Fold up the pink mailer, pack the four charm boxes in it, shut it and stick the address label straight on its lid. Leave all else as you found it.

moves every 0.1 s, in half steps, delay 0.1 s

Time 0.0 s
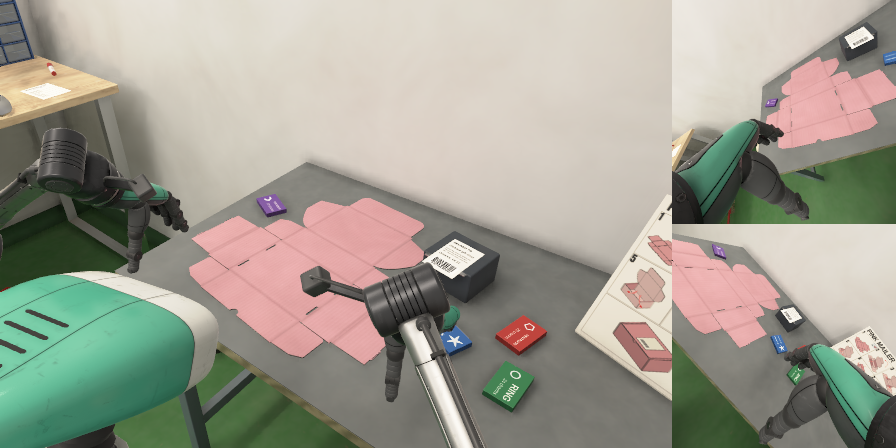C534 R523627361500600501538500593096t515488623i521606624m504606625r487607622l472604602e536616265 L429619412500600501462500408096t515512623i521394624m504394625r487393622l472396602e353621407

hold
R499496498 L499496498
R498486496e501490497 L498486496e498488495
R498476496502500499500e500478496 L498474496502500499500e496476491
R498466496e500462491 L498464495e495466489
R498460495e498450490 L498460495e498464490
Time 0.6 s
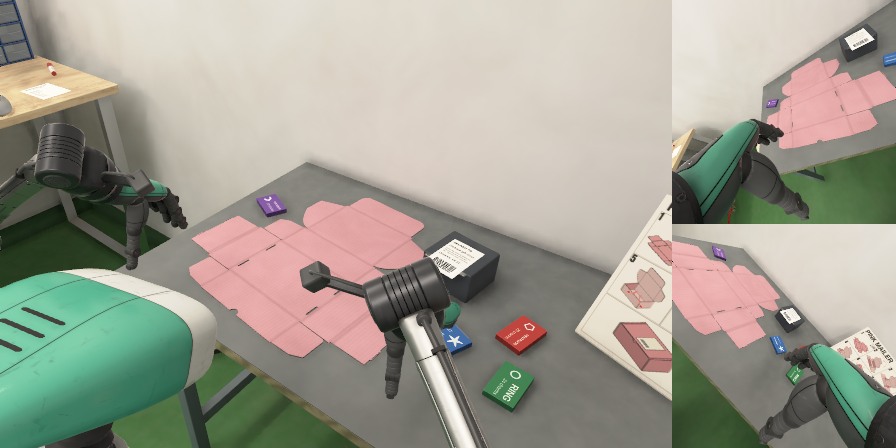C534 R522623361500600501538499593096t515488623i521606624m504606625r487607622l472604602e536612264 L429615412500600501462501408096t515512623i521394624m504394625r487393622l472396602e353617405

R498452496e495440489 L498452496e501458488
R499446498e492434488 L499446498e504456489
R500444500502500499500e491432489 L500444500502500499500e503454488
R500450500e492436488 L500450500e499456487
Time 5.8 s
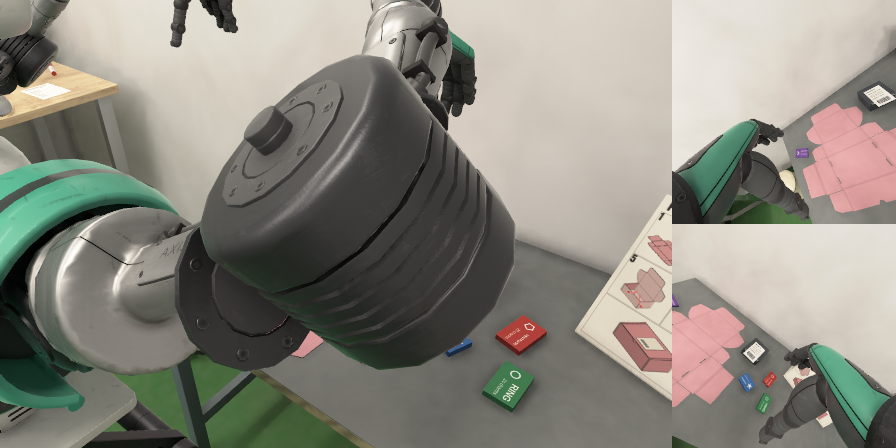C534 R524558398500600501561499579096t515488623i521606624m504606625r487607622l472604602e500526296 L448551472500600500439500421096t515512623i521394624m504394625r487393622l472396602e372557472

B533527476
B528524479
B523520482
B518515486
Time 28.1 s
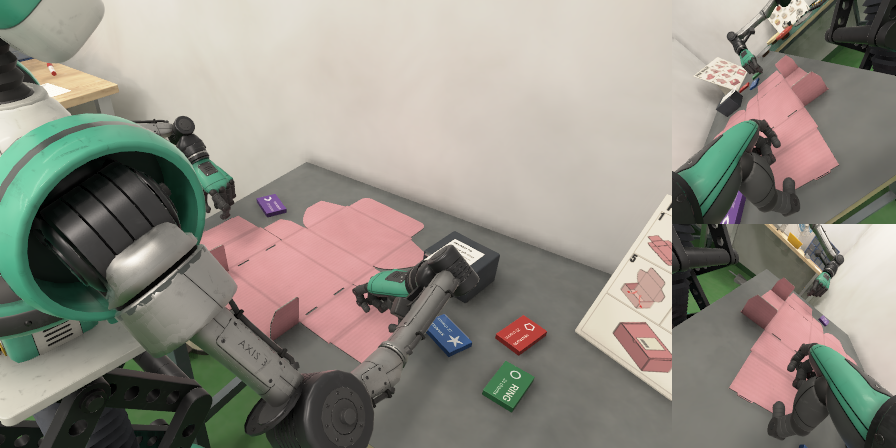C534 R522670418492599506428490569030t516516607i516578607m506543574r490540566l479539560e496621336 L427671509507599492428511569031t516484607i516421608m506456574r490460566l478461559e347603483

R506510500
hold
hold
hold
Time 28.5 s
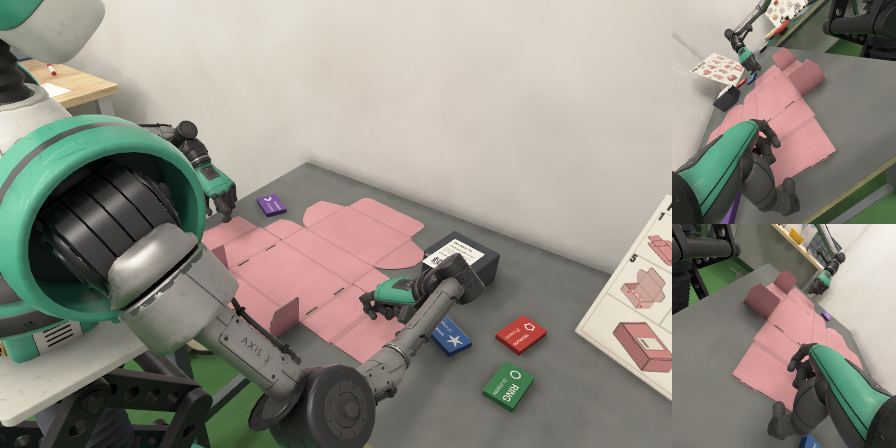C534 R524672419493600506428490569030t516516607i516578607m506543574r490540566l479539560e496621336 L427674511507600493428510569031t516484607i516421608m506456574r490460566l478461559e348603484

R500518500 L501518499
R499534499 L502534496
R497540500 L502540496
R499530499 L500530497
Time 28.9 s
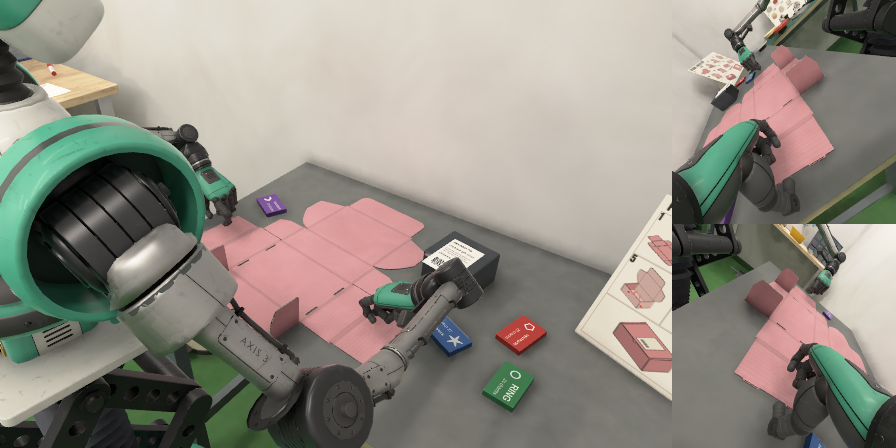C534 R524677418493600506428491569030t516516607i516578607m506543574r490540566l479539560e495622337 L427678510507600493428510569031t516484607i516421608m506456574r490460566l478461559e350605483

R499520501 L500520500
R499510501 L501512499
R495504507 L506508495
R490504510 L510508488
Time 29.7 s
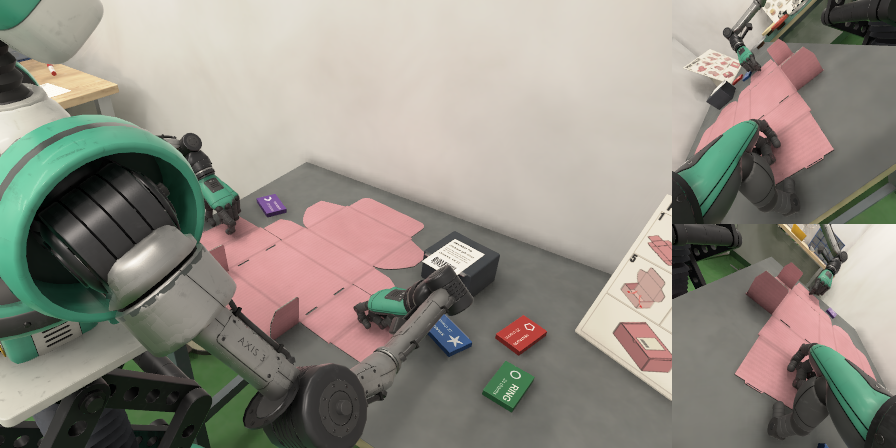C534 R521680421493600506428491569030t516516607i516578607m506543574r490540566l479539560e494623339 L429681509507600494428509569031t516484607i516421608m506456574r490460566l478461559e351606482

R493502507500498500500 L507506490
Rt499500500
Rt499501499
Rt499502499
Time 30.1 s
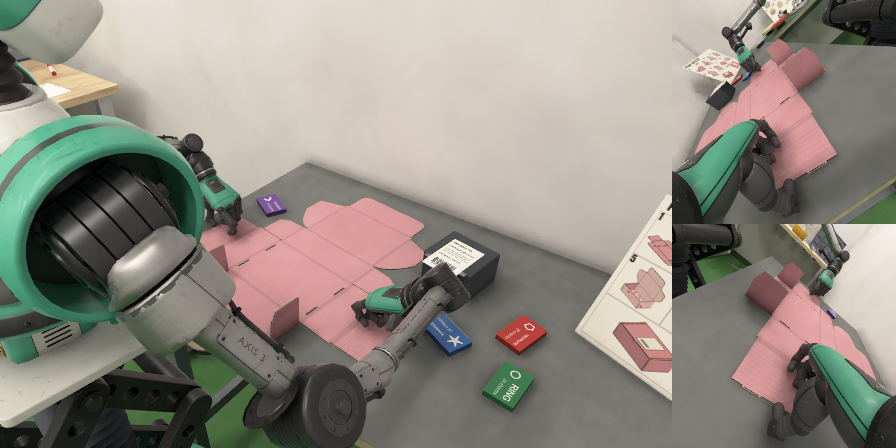C534 R520680421494600506428492569032t516514608i516578607m506543574r490540566l479539560e494623339 L430681508506600494428509569032t516486608i516421608m506456574r490460566l478461559e351607482

Lt500498499
R496500504 L505504493
R496496504t499503499 L505500493
R496492504499500499500 L506496492501502501500t500497499
R494488505495500494500 L506492492505500506500
R493486507490500490500t499504498 L509486492510500510500t500497499
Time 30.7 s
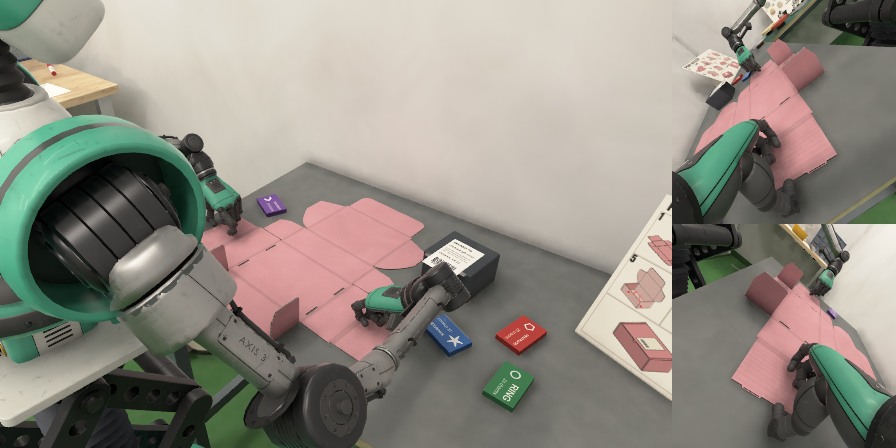C534 R521679421495600505428493569032t516514608i516578607m506543574r490540566l479539560e494623338 L430680508505600495428507569032t516486608i516421608m506456574r490460566l478461559e350606483

R493484507486500485500 L509484492512500513500t500496498
R491482508484500482500 L510482490515502516500
R488480511481500479500t499504498 L513480488519500521500
R484480515477498478500 L516478482522500523500
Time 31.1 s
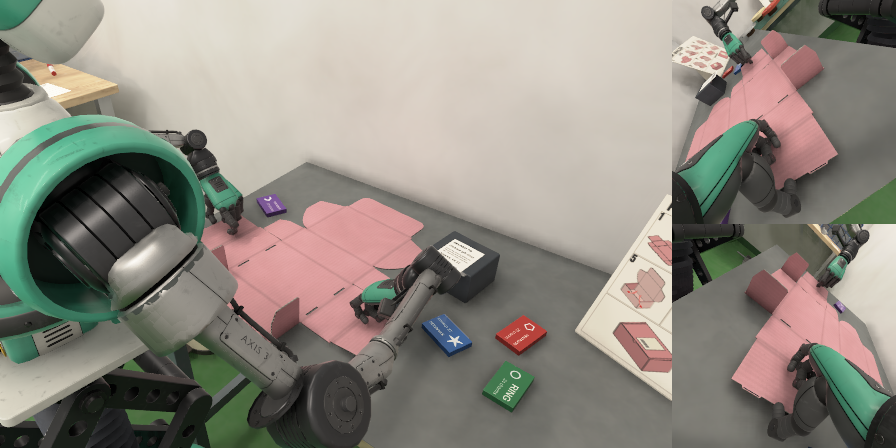C534 R521676422506600495428508569032t516514608i516578607m506543574r490540566l479539560e496622339 L431678508495600505428493569032t517486608i516421608m506456574r490460566l478461559e350603484

R481478518474498475500t499505497 L519478479524502526500t498495497
R478476520478500477500 L522476477522502523500
R474476524484500482500 L528476474516500518500
R471476527 L529476470
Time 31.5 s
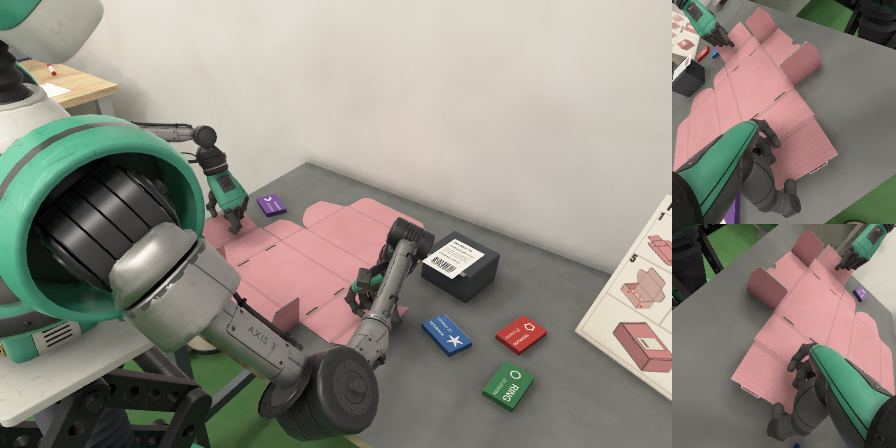C534 R519672423521596480431529566032t516514608i516578607m506543574r490540566l479539560e498620342 L432674506479596519431472566033t517486608i516421608m506456574r490460566l478461559e352601486

R469480529500498503500t498506496 L532478467497502497500t498494496
R472488526507498507500 L528486471490502493500t498493495
R479498519507500510500 L522496477490502493500t498492495
R491508508503500506500t498506497 L512508489496502498500e504498502
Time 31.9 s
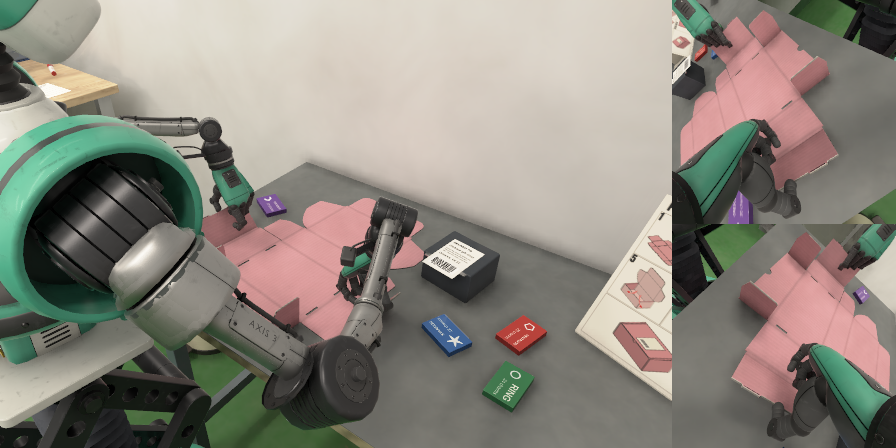C534 R515666427523595478432532566031t516515607i516578607m506543574r490540566l479539560e498620345 L436667503478595522431469565033t516486608i516421608m506456574r490460566l478461559e354600487

R507516493496498498500t498505497 L496518504501502504500
R518522484493498495500 L484524515504500507500
R522524480t498502498 L479528519
R522518480500500503500 L479520519497500500500t498498498
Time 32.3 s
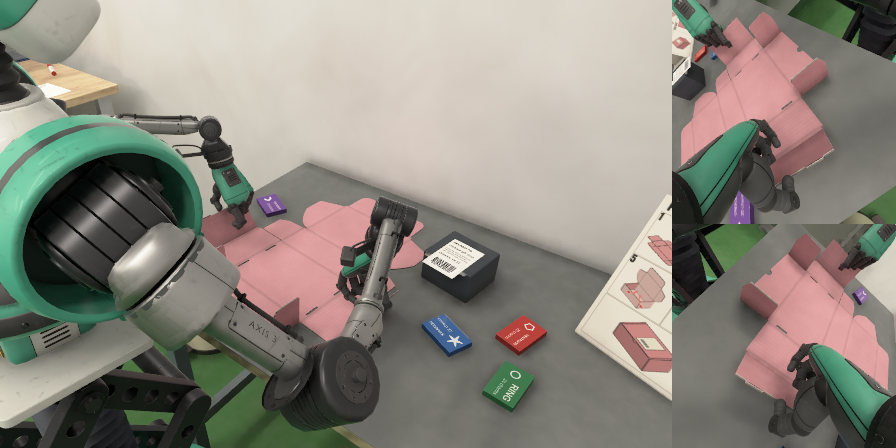C534 R517668425525594477432534565027t516519606i516578607m506543574r490540566l479539560e499620343 L434668504476594523432467565027t516481606i516421608m506456574r490460566l478461559e353599487

R523510478503500506500t498500499 L481510521493502495500t498499499
R525496485510500510500t499498500 L489496521490500490500t499501499
R520484501518502516500t501496501 L502486520484498482500t501504501
R513478517523504522500t502496502 L515478516478496477500t501505502
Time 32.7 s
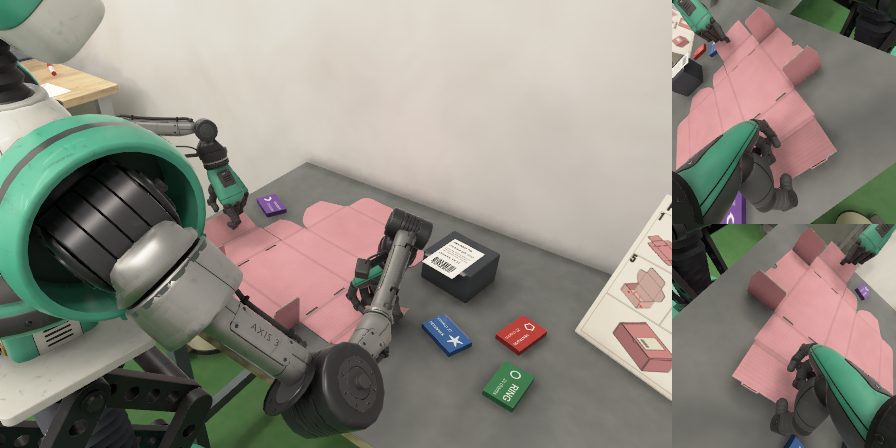C534 R521669422521596480431529566026t514520605i516578607m506543574r490540566l479539560e499619341 L431670508479596520431471566026t514479605i516421608m506456574r490460566l478461559e351599487

R512476527526504528500 L525476515474496472500
R514476536527504529500t501498501 L533474518473496471500
R518478543529506528500t500499500 L543476520473494471500
R517484563525508524500 L563484518478492474500
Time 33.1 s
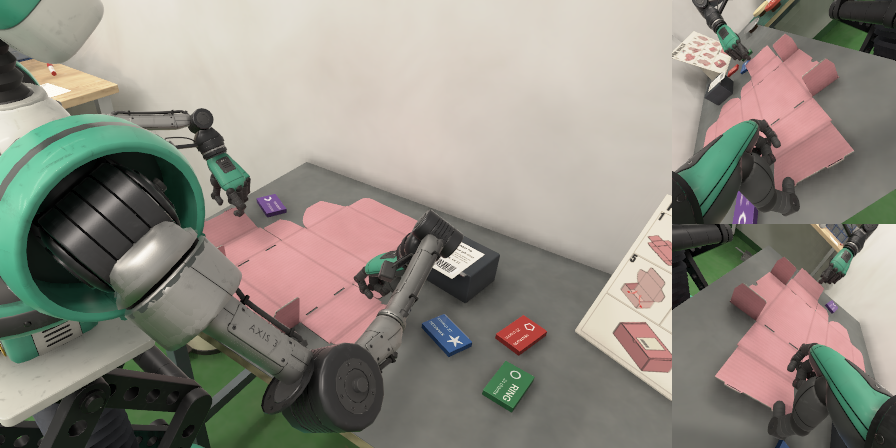C534 R523664427503600497429505571030t516516607i516578607m506543574r490540566l479539560e499619343 L436666510497600503426496567030t515484607i516421608m506456574r490460566l478461559e353600486

R518494587518512516500 L588494519485488481500
R512512598510514507500 L597510516492486491500
R505530588500512500500 L589528510499488499500
R498542562496508496500 L564542501504492504500
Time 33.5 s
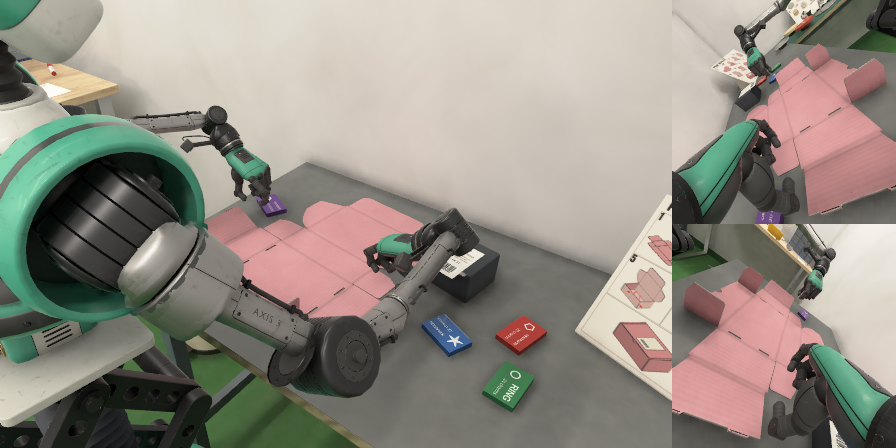C534 R526664446490599510436486576030t516516607i516578607m506543574r490540566l479539560e499618360 L454665514511599490421515560030t515484607i516421608m506456574r490460566l478461559e371605485

R494546535493506493500 L537546496508494506500
R494538514 L516538494
R496520504 L504520496506498503500
R499504501500500497500 L501504499501500501500
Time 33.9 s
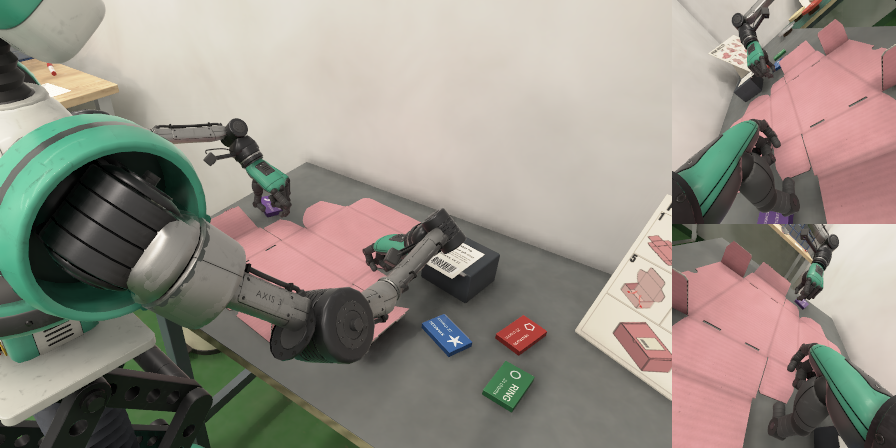C534 R525672453493600507438490578030t516516607i516578607m506543574r490540566l479539560e497618366 L461673513508599493419511558030t515484607i516421608m506456574r490460566l478461559e377607484

hold
hold
R500518500 L499518499
R500536500500498500500 L500536497
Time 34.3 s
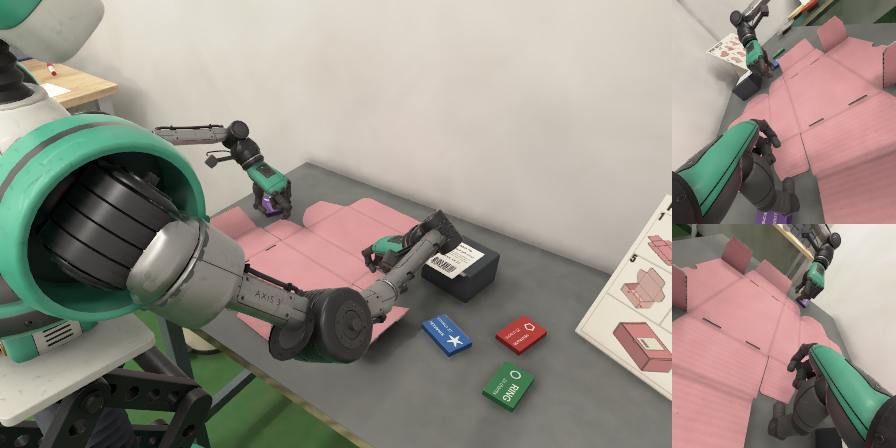C534 R525672453494600507438491578030t516516607i516578607m506543574r490540566l479539560e497618366 L462673513508600494419510558030t515484607i516421608m506456574r490460566l478461559e378607483

R500540500 L500542497
R500530500 L501530499
R499520501 L500520497
R497512503 L502512496
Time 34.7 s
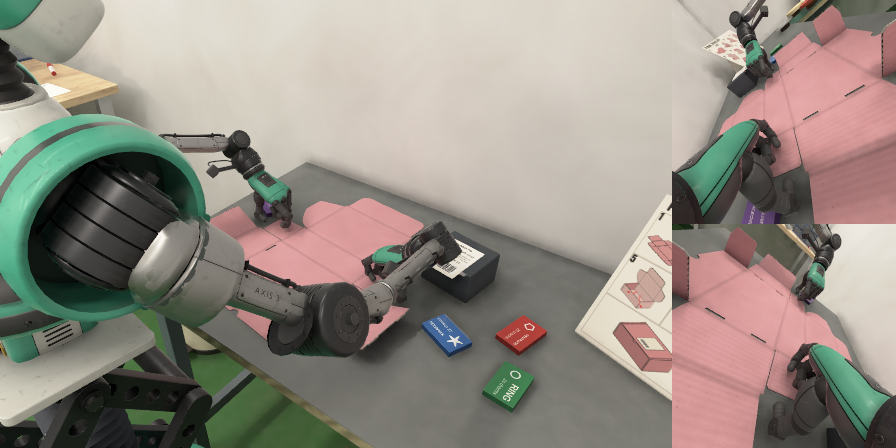C534 R525680453494600507438491578030t516516607i516578607m506543574r490540566l479539560e496618369 L462681513508599494419510558030t515484607i516421608m506456574r490460566l478461559e382609481

R494504505 L505506493
R490504510 L509506489t501500500e501498501
R487504512 L513506488
R487504512 L513504488
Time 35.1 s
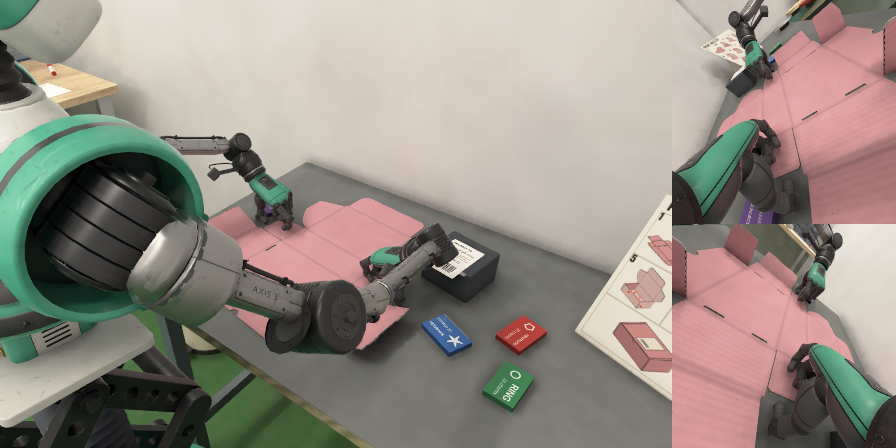C534 R524680454494600507438491578030t516516607i516578607m506543574r490540566l479539560e496618370 L463681512508600494419510558030t515484607i516421608m506456574r490460566l478461559e382608481

R485502511 L513504485t501501500
R488502508 L510504488
R491504505
R494504505 Lt501499500
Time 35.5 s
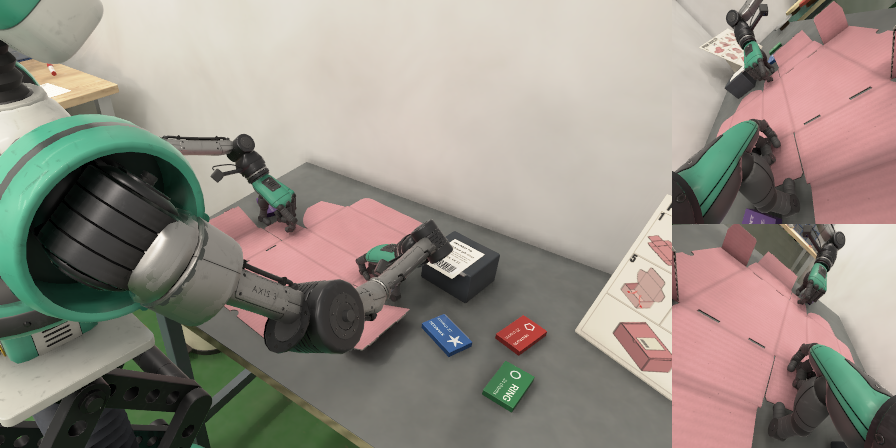C534 R522680456495600506438492578031t515514607i516578607m506543574r490540566l479539560e495618370 L465681510507600494419509558032t515486607i516421608m506456574r490460566l478461559e382608481

Rt501501500
hold
Rt501502500
R494502503 L505504493t502498499
R493498504t501503499 L505500493t502497499
R493496504499500499500 L505496493501500501500
R494492505493500495500 L506492492504500507500
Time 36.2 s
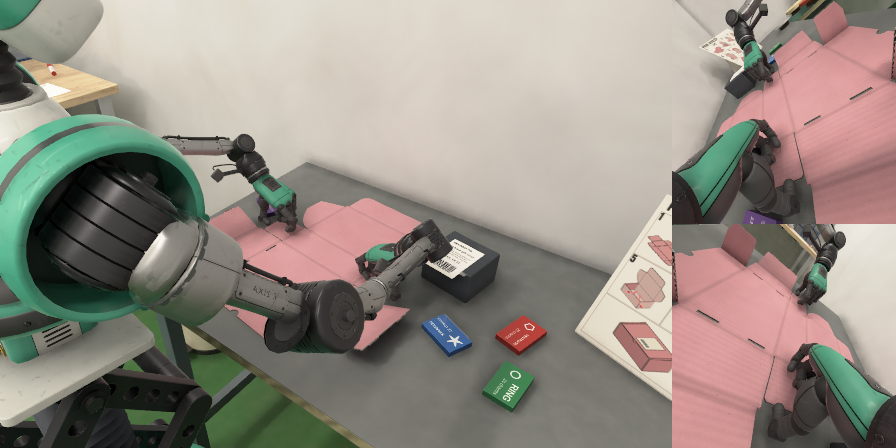C534 R522680456495600506438492578032t516514608i516578607m506543574r490540566l479539560e495619370 L465681510507600494419509558032t516486608i516421608m506456574r490460566l478461559e382608481

R493488507489500491500 L507488490508500512500
R491484508486500488500t500504498 L509486492512500516500t501496499
R488486508482500487500 L510486490515500519500t500496498
R488484511479502484500 L512484489515500522500
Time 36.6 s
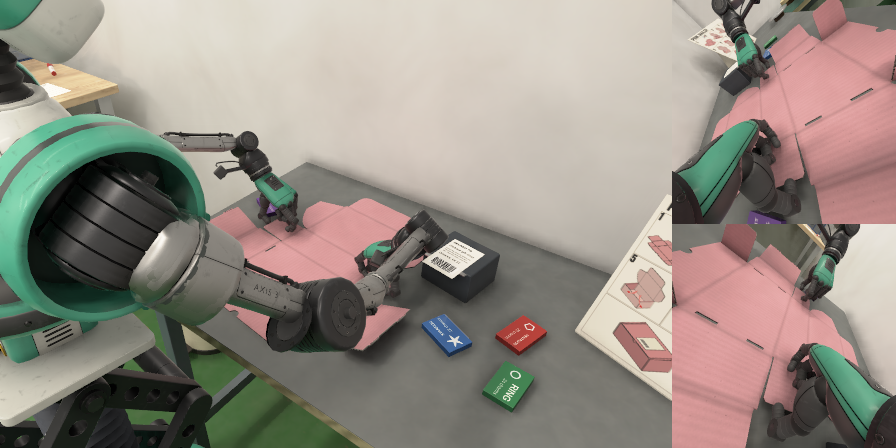C534 R522678456502600498437503578032t516514608i516578607m506543574r490540566l479539560e496617371 L465679510498600501419497558032t517486608i516421608m506456574r490460566l478461559e382606483

R485482514477500481500 L515484486517500525500t500495498
R482482516472500479500t500504497 L516484482519500529500t500495497
R479480519472500479500t500505497 L519480479520500528500
R477480522478500482500 L525478477516500523500t500495497
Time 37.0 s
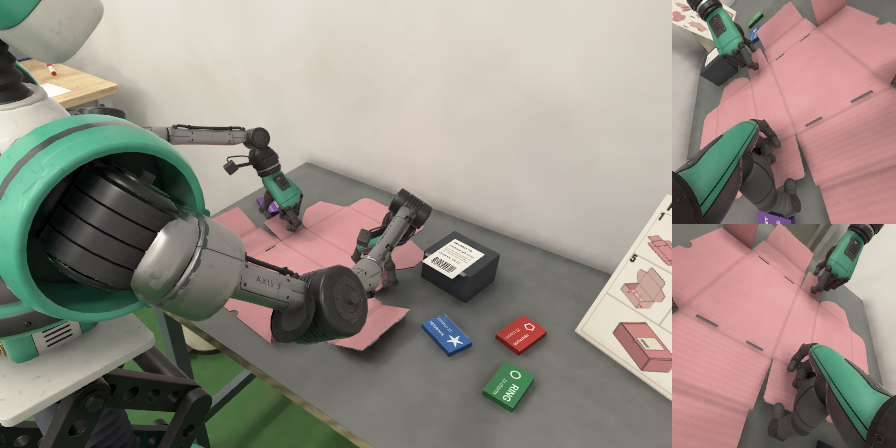C534 R521675457515597480439525576032t516514608i516578607m506543574r490540566l479539560e496614376 L465676509480597514421475556032t516486608i516421608m506456574r490460566l478461559e386602484

R472478526 L528478474
R468476530503500503500 L532476470497500497500
R465480533515500513500t500506496 L534478466487500483500t499494496
R463484534525500521500 L537482463480500472500
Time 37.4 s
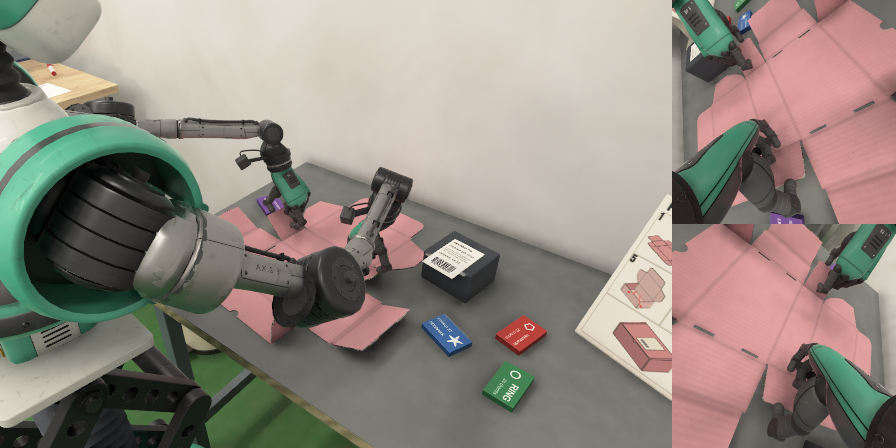C534 R518669459521594474441533574032t516514608i516578607m506543574r490540566l479539560e496613379 L468670507473594519423467555033t516486608i516421608m506456574r490460566l478461559e389600484

R463490534530500527500 L535490465476500468500
R465498533530500529500t499504497 L535498467474500469500t499495497e480520496
R476494530531500528500t499500499 L529502476474500469500t500499499e483520494
R475498523530500524500t499498499 L525498477477500469500t500501500
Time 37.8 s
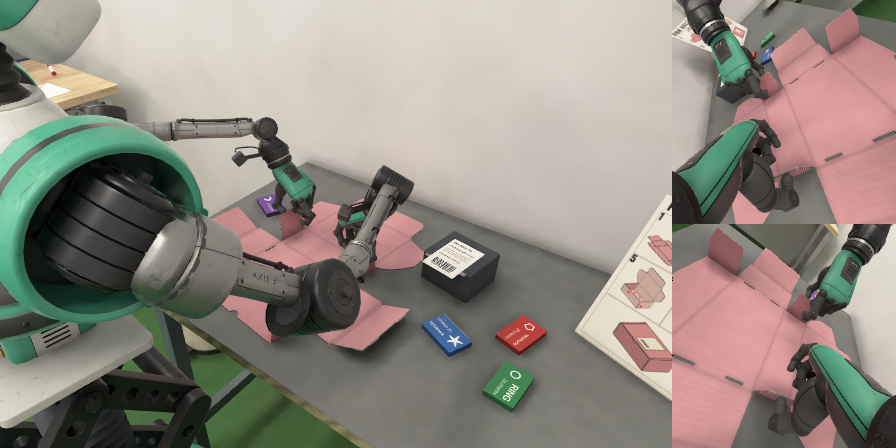C534 R510666467503600495437506578025t516521605i516578607m506543574r490540566l479539560e493617376 L477666499495600503419494558025t516479605i516421608m506456574r490460566l478461559e385604484

R475508517526500519500t500497500 L519508477483500472500t500503500
R475520517519500515500t500496500 L518518478487500480500t500504501
R481528518512500510500t500496500 L518528481489500485500
R482534516508502509500t500496500 L519532485492498488500t500504500
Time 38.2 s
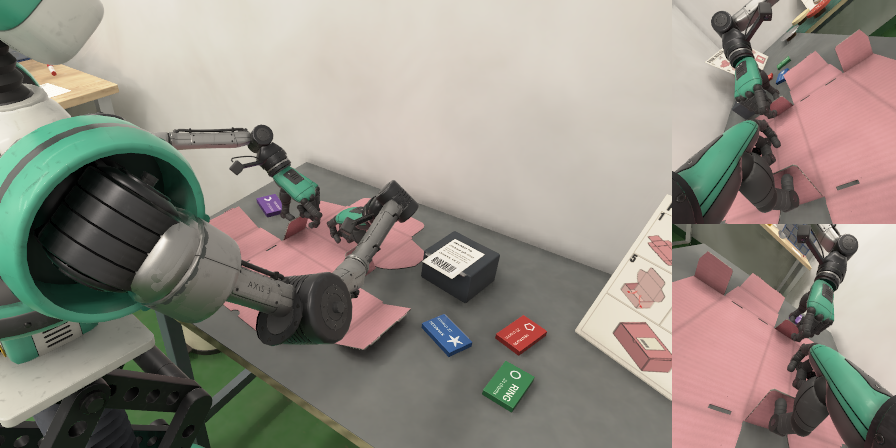C534 R505668472491599511438485577027t516519606i516578607m506543574r490540566l479539560e490620376 L481668494512599491420515558028t516482606i516421608m506456574r490460566l478461559e385609480

R487532512508502506500t500496500 L515532489495498491500t500503500
R490530507508500506500 L509528489495500491500t500503500
R491524505507500505500t500497500 L505526490496500493500
R491522505506500503500 L507522490496500496500
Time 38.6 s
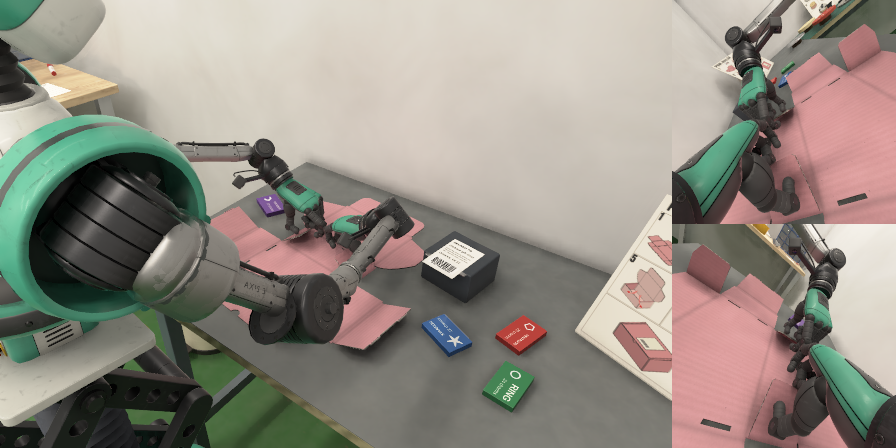C534 R503673474487598516439479577029t516516607i516577607m506543574r490540566l479539560e488621377 L484674492518598487420522556030t516484607i516422608m506456574r490460566l478461559e387611478

R493516507504500502500i500502500 L507518493497500497500
R494514505i500503500 L507514493t500502499i500498499
R494508505i500504500 L506510495i500497499
R493506504
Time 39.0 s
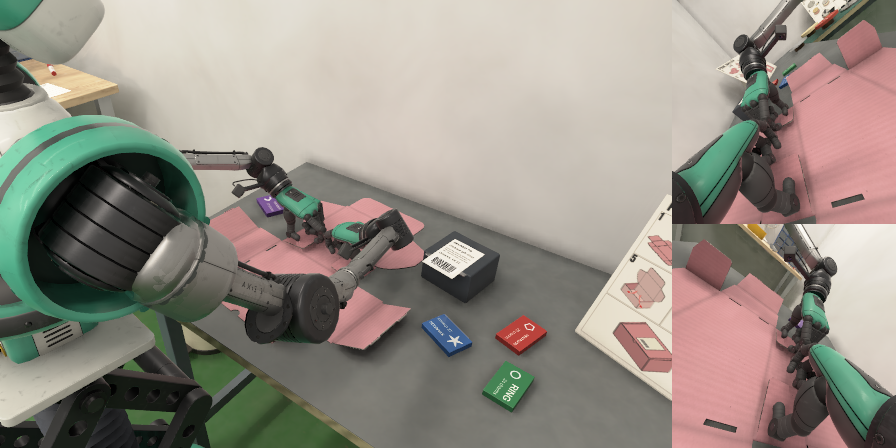C534 R502677475484597520440475576029t516515607i516575608m506543574r490540566l479539560e487621378 L484677491521596484421526555030t516485607i516424608m506456574r490460566l478461559e388613476

R496498504i500505500 L503498494i499496500
R497484503i499506500 L503482497
R499460501496498498500 L500458500504502504500i500496500
R503434497493498495500 L496436501505502506500i500496500
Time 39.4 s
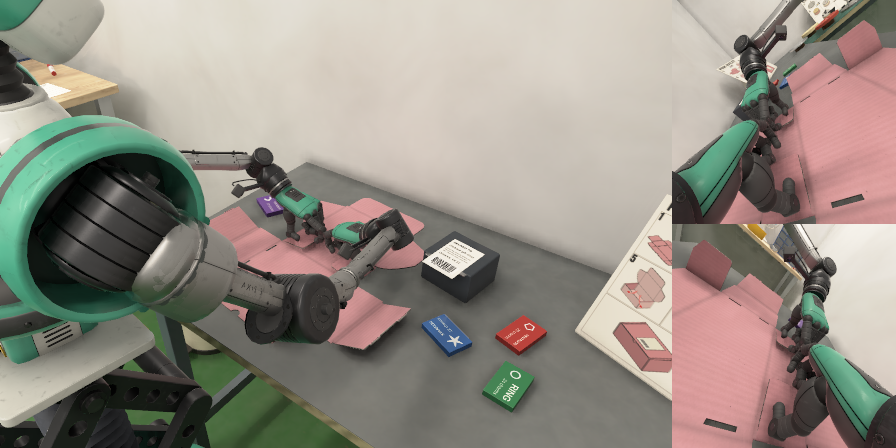C534 R503676474484597520440475576031t516515607i516578608m506543574r490540566l479539560e487622377 L484676492521596484421526555030t516485607i516423607m506456574r490460566l478461559e388613476

R507422490493498493500 L486422505507502510500t501501499
R518420481495498491500t500500499 L473416512507502510500t501500500i500498500e462462535
R531432474497494491500t500501500i500499500 L453420514508504512500i500501500
R542446472505490487500i500497500 L429438506508508512500i500502500
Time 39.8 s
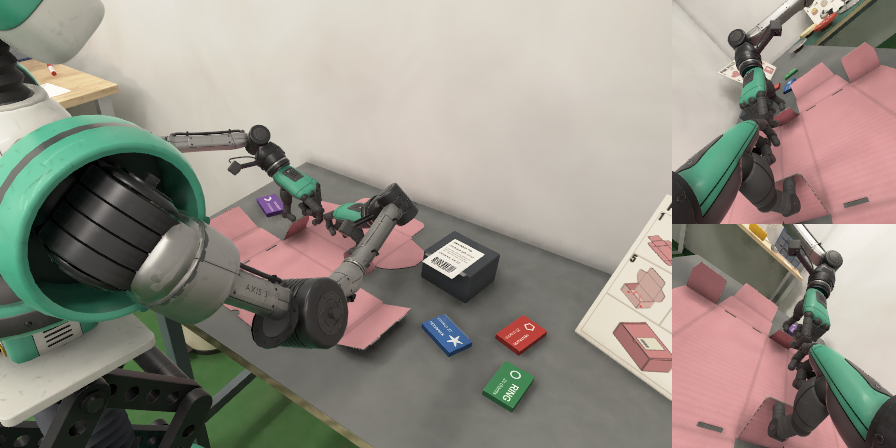C534 R505660472489598516438480576033t516515607i515581608m506543574r490540566l479539560e492620373 L480660494516598489420519557033t516485607i516419607m506456574r490460566l478461559e378606484

R543466473509486486500 L414454498509512513500t499500500i500502500
R539480477509486486500 L408464492509512513500i500502500
R532488484509488489500 L414470490508512512500
R527492485507490490500 L423474490505510512500
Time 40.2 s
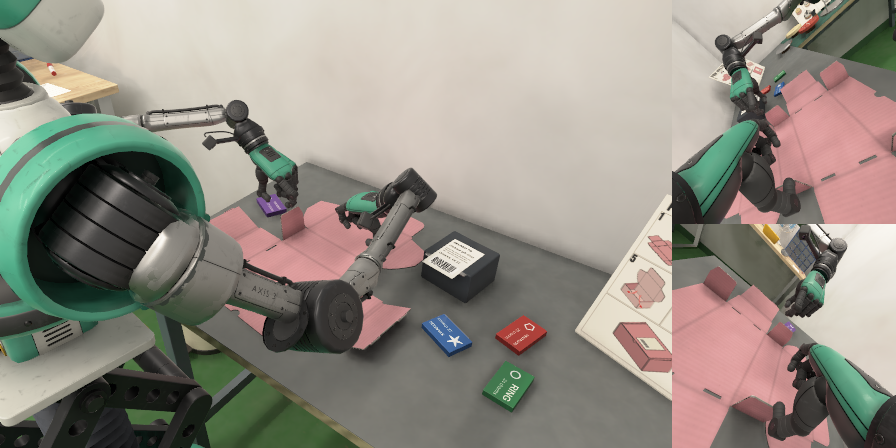C534 R514654467496598521430482569031t516515607i516579608m506543574r490540566l479539560e495618370 L463651493507600495423509564031t516485607i516421607m506456574r490460566l478461559e363601487

R519494491506492495500 L435478495504510510500
R509496495503496497500 L448482497504508507500
R501500499 L463488496503506506500
hold
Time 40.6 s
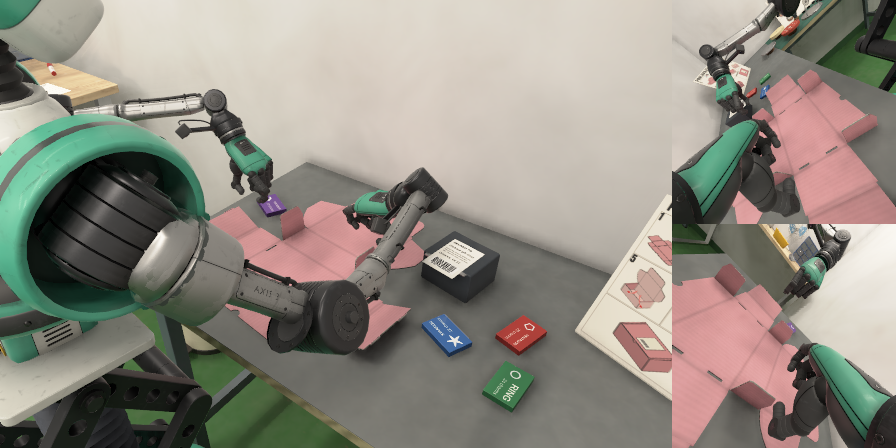C534 R517653465499597524426482565031t516515607i516579608m506543574r490540566l479539560e496617369 L452647493502600499427502568031t516485607i516422607m506456574r490460566l478461559e356598488

hold
hold
hold
hold
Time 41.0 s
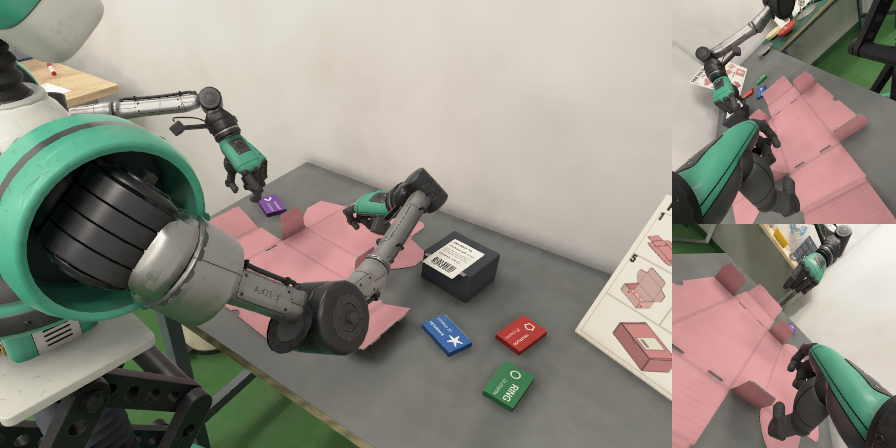C534 R517653465499597524426483565031t516515607i516579608m506543574r490540566l479539560e496617369 L450646492500600499427501569031t516485607i516422607m506456574r490460566l478461559e355598488

Rt500500501i500501502m500500501
Rt502496508i500506510m500501512r500499505l500500501
Rt502487515i502516516m499511532r499501525l501498514
Rt499478514i504521513m498540546r497527550l499510538
Rt499478507i505515506m498559536r498558548l494542546
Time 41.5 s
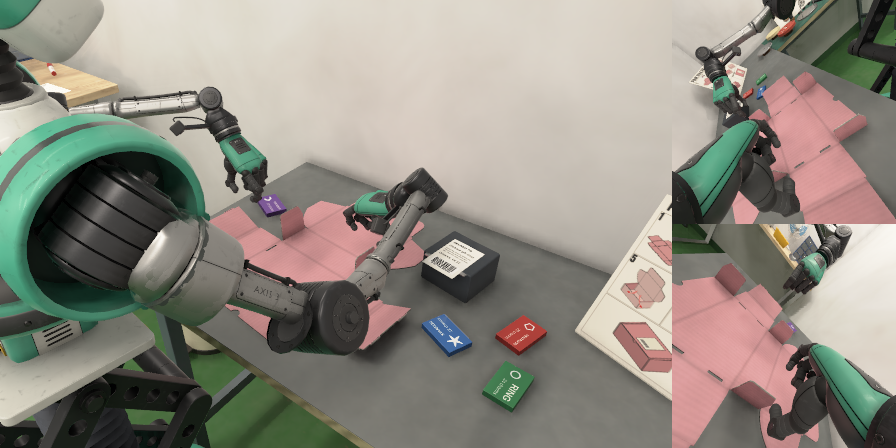C534 R517653465499597524426483565041t517510616i516588619m506544589r490538575l479538564e496617369 L450646492500600499427501569031t516485607i516422607m506456574r490460566l478461559e355598488

Rm499542517r499558527l492564526
Rt499494499i502504499m500523501r500540504l492552503
Rm500510499r500517498l499526492
hold
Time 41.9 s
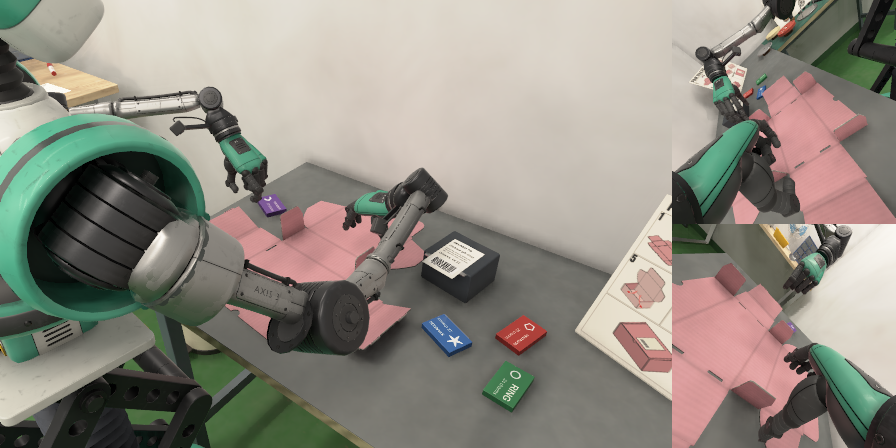C534 R517653465499597524426483565096t516488623i521604625m504601625r488602623l470600605e496617369 L450646492500600499427501569031t516485607i516422607m506456574r490460566l478461559e355598488

Lt504498501i500497502m500500501
Lt527484504i500481506m499501515r500501505l500500501
Lt547464497i504457503m497471545r498491535l500500516
Lt548446483i506450494m497418543r494449553l493478540
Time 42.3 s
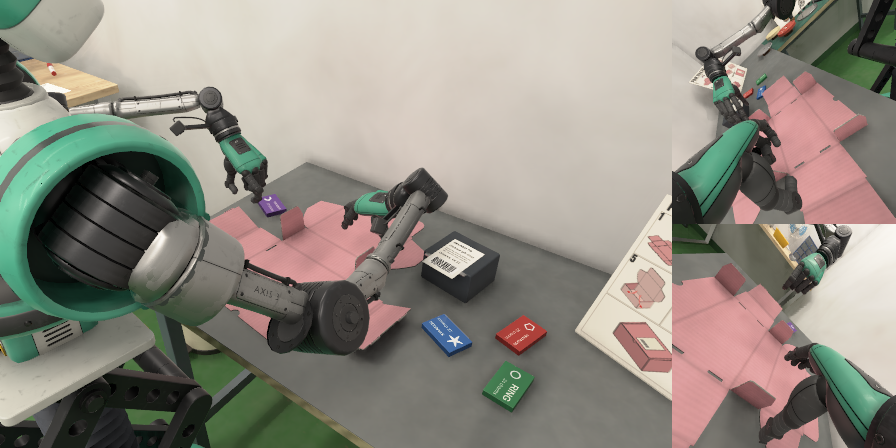C534 R517653465499597524426483565096t515488623i521606624m504606625r488606622l473602604e496617369 L450646492500600499427501569029t533477611i516409613m506458585r490461570l478461561e355598488

Lt524438469i508459485m499399512r492404529l483434535
Lt496445467i508480487m501427484r494413499l479421508
Lt484466480i505491491m501471483r499452482l487443485
Lt486484491m501490491l498478485
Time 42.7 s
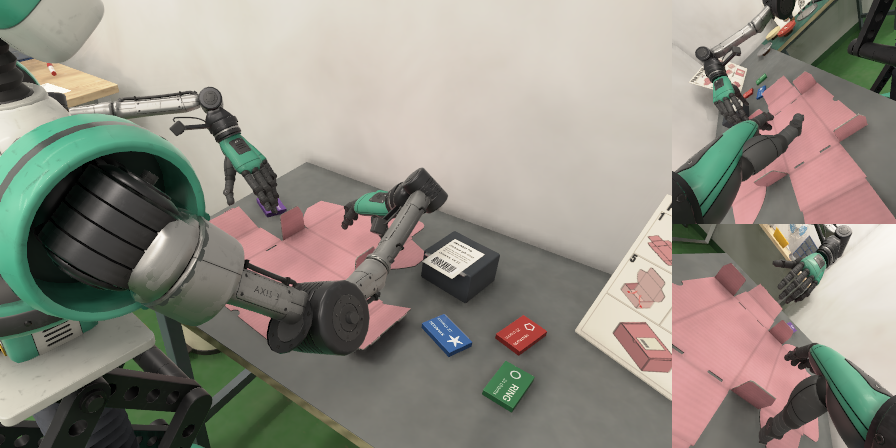C534 R517653465499597524426483565096t515488623i521606624m504606625r488606622l473602604e496617369 L450646492500600499427501569037t572412582i524360601m504359613r482374613l462401602e355598488

Lt492495498m500494494r500491491l501493493
R500500500499500501500t500505501i500490501m500494500r500495500l499495503 L503508494501500501500t496499501m500495495l501497497
R503502500494500505500 L509520483504500504500t498500501
R504504502493500507500t500506501i500492501m500494500r500496500l500495502 L515534469507500507500t499500501r500499499l500499498
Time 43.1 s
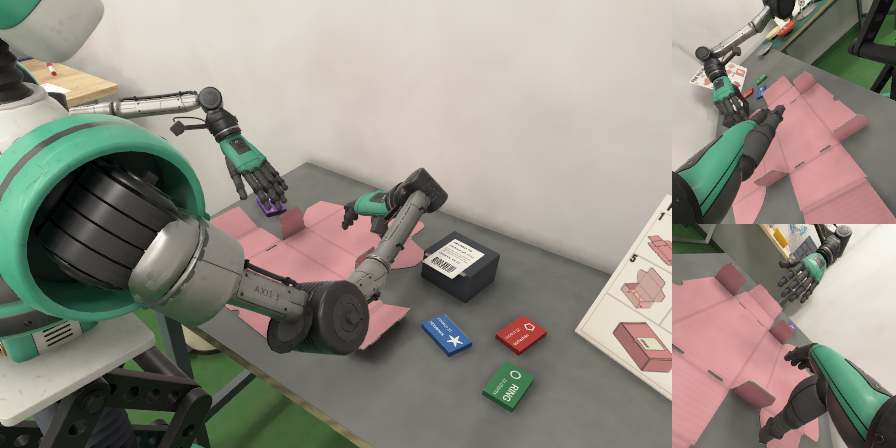C534 R517653465498597524426483565095t515491624i521599625m504602625r488603622l472598606e497617370 L450647492500600500427500569029t556396574i526357597m504347602r482356598l460377585e356598488

R504506502491500508500t500507500i500494500m500494500r500496500l500495502 L521544461510500510500
R501508501491500508500t500506500i500494500m500494500r500495500l500495502 L523552457510500510500l501500500
R501510501491500508500t500505500i500495500m500494500l500494501 L524554458511500509500l500501501
R503514500493500507500t500506500i500494500m500494500r500495500 L521558464511500509500t501500500l500501501e530516494
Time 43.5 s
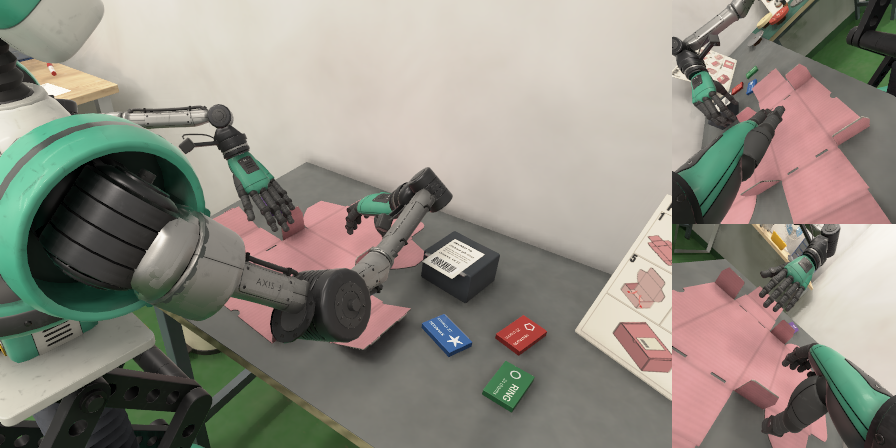C534 R517655466492598518427482566079t515499624i521591625m504595625r488597622l473590609e497614374 L454657484493600506428491568029t556396574i526357597m504346602r482355598l460377584e361602487

R503514500494500505500t500506500i500494500m500495500r500495500l500496500 L518560470508500509500
R501514501494500505500t500506500i500494500m500495500r500495500l500496500 L512560478507500507500t499500500
R501516501t500506500i500494500m500495500r500495500l500495500 L506556486505500506500t497499500
R501514501497500503500t500506500i500495500m500495500r500495500l500496500 L502548493506500503500
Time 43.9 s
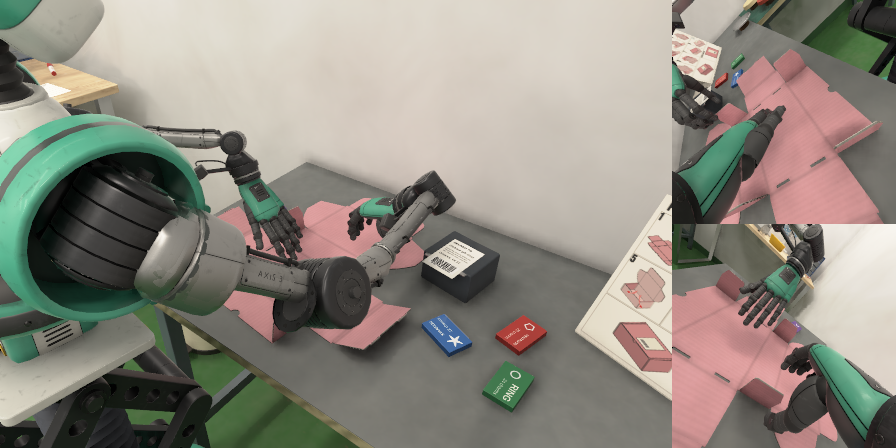C534 R518657466488598514428482567067t515505624i521585625m504589625r488592622l473584609e497613376 L457667479487599511428483568030t557397574i526357597m504346602r482355598l460377585e366605485

R500514500t500505500i500495500m500495500r500495500l500496500 L502538496t499499500
R500512500t500505500i500495500m500495500r500495500l500496500 L500532497t501500500
R500514500t500505500i500495500m500495500r500495500l500496500 L501524499
R500512500t500505500i500495500m500495500r500495500l500496500 L500516500t501500500
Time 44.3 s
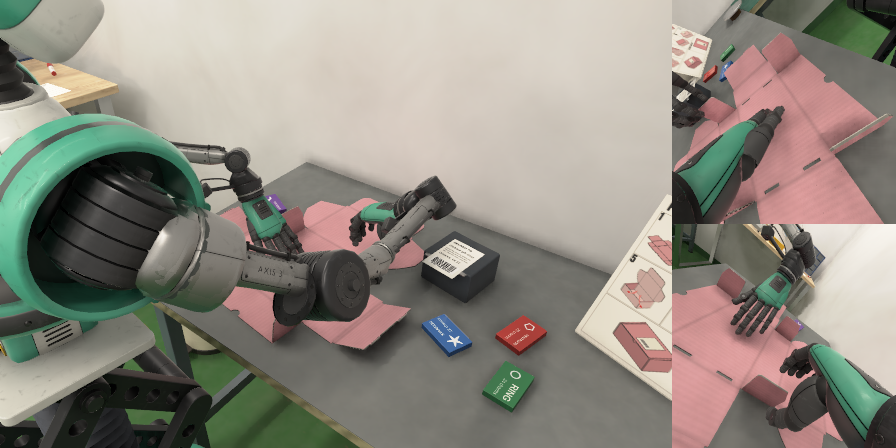C534 R518660466487598512428482567054t515511624i521578625m504582625r488586622l473578609e497612378 L457676478485598513429481567029t555396574i526357597m504346602r482355598l460377585e368608484

R500512500t500504500i500495500m500495500r500495500l500496500 L500514500t502501500
R501510499t500504500i500496500m500495500r500495500l500496500 L499516501501500501500t499500500
R501510499t500504500i500496500m500496500r500495500l500496500 L499518499
R501508499499500501500t500504500i500496500m500496500r500495500l500495500 L499518499t499500500m499503503
